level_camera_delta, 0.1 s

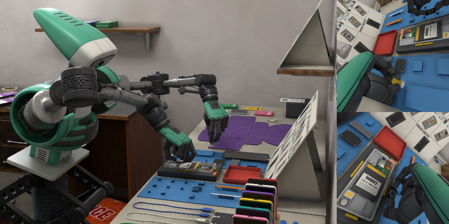R 28 565 1490, -2 100 0, 95 2 -32, 12, tips 18 27 107, 18 65 108, 6 44 65, -10 42 58, -22 42 52. L 151 540 1676, 0 100 0, -31 0 95, 4, tips 16 -36 125, 25 -55 126, 6 -56 125, -10 -43 58, -21 -41 52. Base. Camera 614, 0 25 97, 100 2 0

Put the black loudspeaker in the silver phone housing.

R472508528501501502488t500503499i501495498m500500500r500500500l501499500 L500500500500500500496t501491497i498506498m500505498r500500500l500500500 B500500500
